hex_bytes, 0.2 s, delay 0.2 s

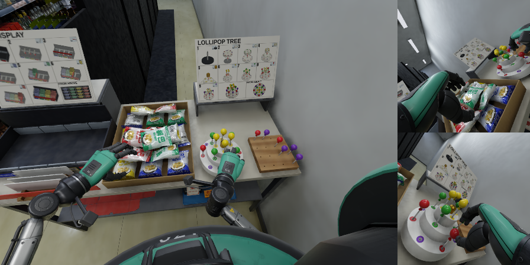R 115 562 314, 24 84 48, 31 -54 78, 34, tips 14 23 125, 24 72 125, 6 72 125, -10 40 62, -22 39 56. L -237 489 267, 26 82 50, -40 57 -72, 64, tips 15 -7 124, 21 -86 125, 4 -86 125, -12 -87 121, -27 -89 109. Base. Camera 676, 0 77 63, 100 0 0

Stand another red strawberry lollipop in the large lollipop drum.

6408BD8A093C7CF827A318008008008008008008008008008027FF80F8097FF814800800800800800800571800800800800800800800800800800800800800800800800800800
